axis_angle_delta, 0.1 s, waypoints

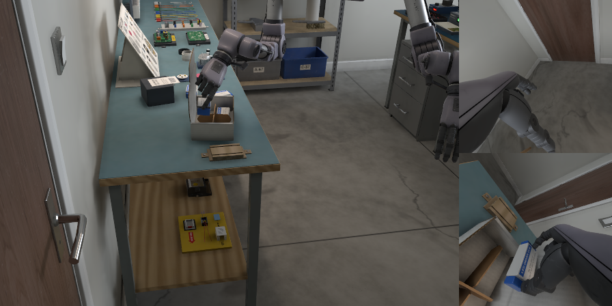R 510 -323 129, 19 -47 -86, 96 28 6, 47, tips 14 4 125, 24 88 126, 5 45 63, -12 42 56, -28 40 51. L 592 425 146, 0 0 -100, -100 0 0, 96, tips 15 12 123, 26 -105 124, 5 -106 125, -16 -106 122, -40 -102 103. Base. Camera 1836 276 771, -81 -31 -51, -36 93 0

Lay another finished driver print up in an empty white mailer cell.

right position: -0.9 -0.8 -3.5; rotation: -0.50 -0.40 -0.77 1.8; gripper: 3.2; thumb: 0.2 1.8 0.0; index: -0.1 -1.8 -0.1; middle: 0.0 0.0 0.1; ring: 0.0 0.0 0.0; little: 0.0 0.0 0.0
left position: 0.1 0.0 0.0; rotation: 0.57 -0.73 0.37 0.1
base: 0.0 0.0 0.0
